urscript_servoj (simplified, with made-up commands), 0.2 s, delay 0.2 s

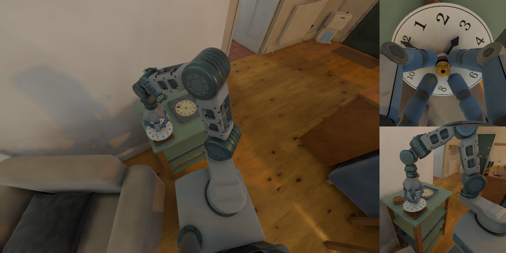R joints 5 -54 14 113 0 53 -134, 450 248 104, 0 0 -100, -100 -6 0, 27, tips 0 -23 157, 22 0 157, 0 23 157, -23 0 157. Torso joints 503. Base. Camera 10 151 713, 55 -10 -83, -17 -98 0
servoj([0.0865, -0.9478, 0.2413, 1.9809, -0.0017, 0.9246, -2.3340])
rq_move(212)
set_thumb([0.000, -0.023, 0.157])
set_index([0.022, 0.000, 0.157])
set_middle([0.000, 0.023, 0.157])
set_ring([-0.023, 0.000, 0.157])
set_torso([0.503])
set_base([0.000, 0.000, 0.0000])

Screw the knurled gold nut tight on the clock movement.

servoj([0.1173, -0.9854, 0.2504, 1.9663, -0.0049, 0.9271, -2.7037])
rq_move(234)
set_thumb([0.000, -0.016, 0.157])
set_index([0.014, 0.000, 0.157])
set_middle([0.000, 0.016, 0.157])
set_ring([-0.016, 0.000, 0.157])
set_base([0.000, 0.000, -0.0002])
